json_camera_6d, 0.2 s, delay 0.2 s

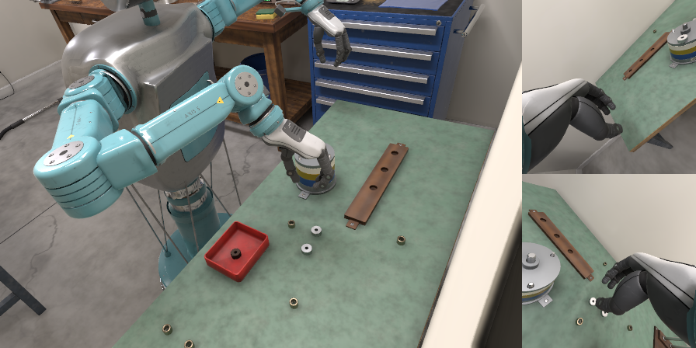R 90 10 702, 14 74 65, 91 17 -39, 29, tips 15 25 124, 24 69 125, 7 69 125. L 192 -317 991, 14 75 65, -79 -32 53, 30, tips 15 -24 125, 23 -70 126, 6 -69 125. Base. Camera 606, -14 -75 -65
{"right": {"position": [0.090, 0.010, 0.702], "rotation": [0.395, -0.649, 0.650, 0.908, 0.167, -0.385], "gripper": 0.029, "thumb": [0.015, 0.025, 0.124], "index": [0.024, 0.069, 0.125], "middle": [0.007, 0.069, 0.125]}, "left": {"position": [0.192, -0.317, 0.991], "rotation": [-0.601, 0.586, -0.544, -0.788, -0.316, 0.529], "gripper": 0.030, "thumb": [0.015, -0.024, 0.125], "index": [0.023, -0.070, 0.126], "middle": [0.006, -0.069, 0.125]}, "base": [0.000, 0.000, 0.000]}

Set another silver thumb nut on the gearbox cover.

{"right": {"position": [0.085, 0.103, 0.686], "rotation": [0.239, -0.664, 0.709, 0.960, 0.054, -0.273], "gripper": 0.029, "thumb": [0.015, 0.024, 0.124], "index": [0.024, 0.069, 0.125], "middle": [0.007, 0.068, 0.125]}, "left": {"position": [0.192, -0.317, 0.991], "rotation": [-0.600, 0.587, -0.544, -0.788, -0.316, 0.529], "gripper": 0.030, "thumb": [0.015, -0.024, 0.125], "index": [0.023, -0.070, 0.125], "middle": [0.006, -0.070, 0.125]}, "base": [0.000, 0.000, 0.000]}
